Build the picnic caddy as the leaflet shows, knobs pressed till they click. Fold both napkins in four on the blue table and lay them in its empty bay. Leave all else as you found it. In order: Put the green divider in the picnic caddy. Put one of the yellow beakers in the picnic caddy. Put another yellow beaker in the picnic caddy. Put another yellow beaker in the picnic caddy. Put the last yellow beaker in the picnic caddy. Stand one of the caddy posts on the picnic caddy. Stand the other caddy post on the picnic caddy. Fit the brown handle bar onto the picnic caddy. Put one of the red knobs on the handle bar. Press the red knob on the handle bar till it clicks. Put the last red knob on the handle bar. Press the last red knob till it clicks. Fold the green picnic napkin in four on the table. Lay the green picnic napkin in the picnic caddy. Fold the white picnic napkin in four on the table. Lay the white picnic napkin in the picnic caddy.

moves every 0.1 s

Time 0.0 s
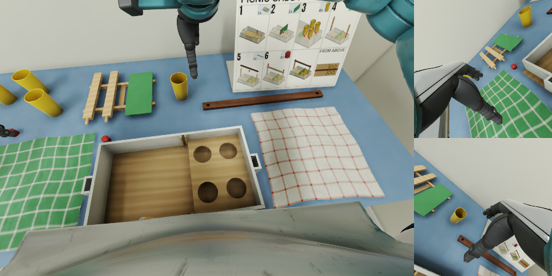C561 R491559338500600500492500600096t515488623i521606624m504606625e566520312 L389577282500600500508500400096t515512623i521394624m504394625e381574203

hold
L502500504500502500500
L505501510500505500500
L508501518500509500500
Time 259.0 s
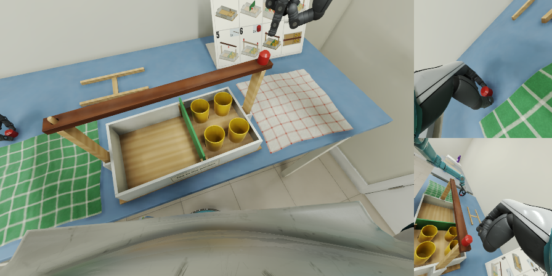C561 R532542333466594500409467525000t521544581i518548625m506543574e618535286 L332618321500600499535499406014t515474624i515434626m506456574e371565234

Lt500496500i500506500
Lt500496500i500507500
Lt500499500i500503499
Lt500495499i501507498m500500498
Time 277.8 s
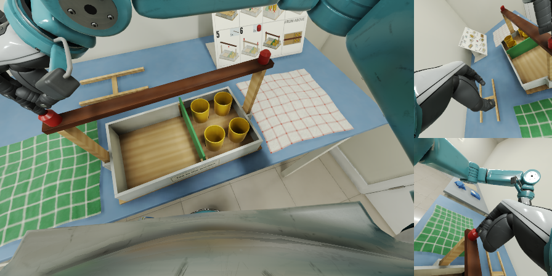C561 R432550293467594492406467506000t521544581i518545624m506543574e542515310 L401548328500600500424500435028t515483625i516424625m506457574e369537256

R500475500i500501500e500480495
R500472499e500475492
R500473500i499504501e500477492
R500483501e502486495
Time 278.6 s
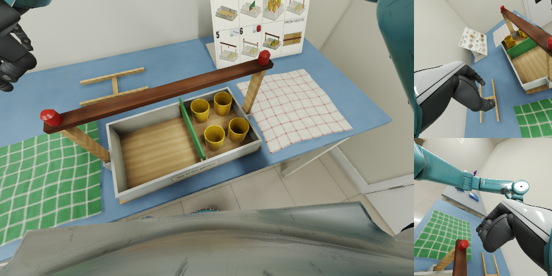C561 R432537293467594493406467505000t521543581i518546624m506543574e542505307 L401549328500600500424500435028t515483625i516424625m506457574e369537256

Ri499502501
B499502499
B496506497
B492512495
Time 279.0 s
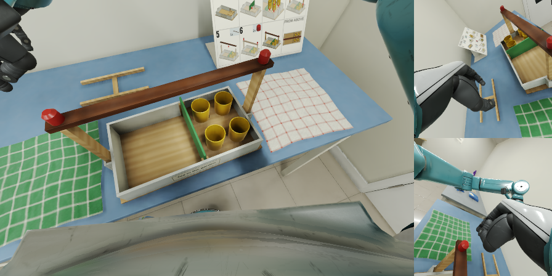C561 R432537293467594492406467505000t521544581i517547624m506543574e542505307 L401549328500600500424500435028t515483625i516424625m506457574e369537256

B489519492
R499500499 B485526489
B481532487
B478538484
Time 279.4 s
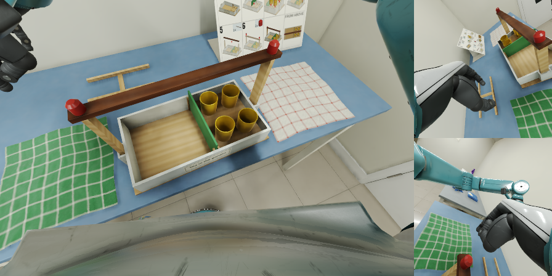C561 R432537293467594492406467505000t521544581i517547624m506543574e544505308 L401549328500600500424500435028t515483625i516424625m506457574e370537256

B475543482
B473547480
B471550479
B469553477
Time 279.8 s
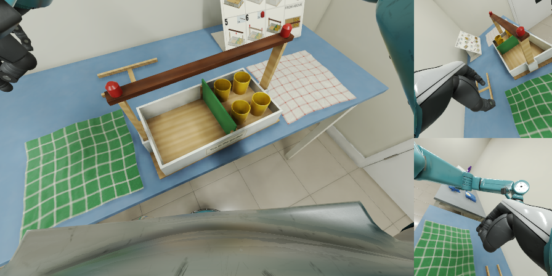C561 R432537293467594492406467505000t521544581i517547624m506543574e544505309 L401549328500600500424500435028t515483625i516424625m506457574e371537257

B467556476
B466558476
B466560475
B466560475
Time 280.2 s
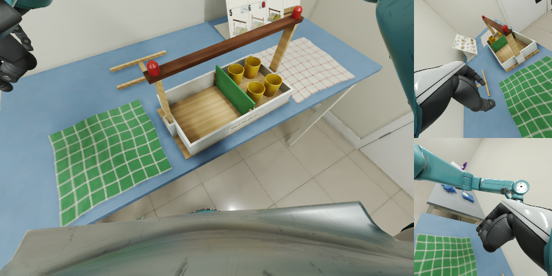C561 R432537293467594493406467505000t521544581i517547624m506543574e545505309 L401549328500600500424500435028t515483625i516424625m506457574e371537257

B466559475
B467558475
B468556476
B469553477
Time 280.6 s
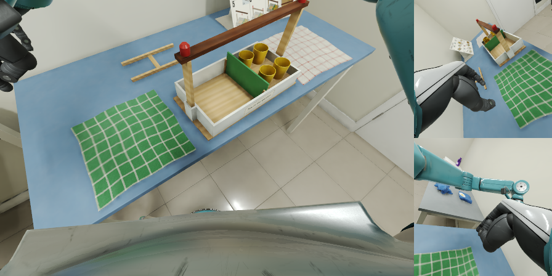C561 R432537293467594493406467505000t521544581i517547624m506543574e544505309 L401549328500600500424500435028t515483625i516424625m506457574e371537257

B471550479
B473546481
B476542483
B479537484
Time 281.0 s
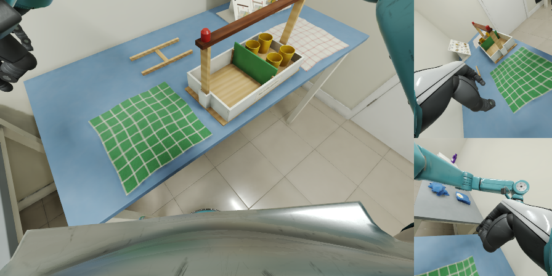C561 R432537293467594493406467505000t521544581i517547624m506543574e544505309 L401549328500600500424500435028t515483625i516424625m506457574e370537257

B482531486
B485525489
B489518492
B493512495
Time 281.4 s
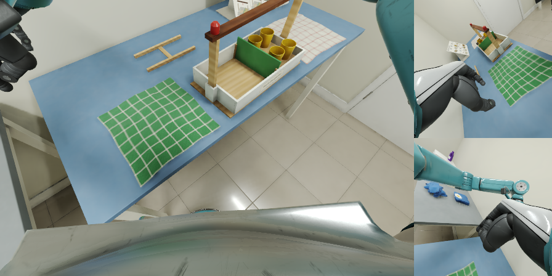C561 R432537293467594493406467505000t521544581i517547624m506543574e543505307 L401549328500600500424500435028t515483625i516424625m506457574e369537256

B496506498
hold
hold
hold
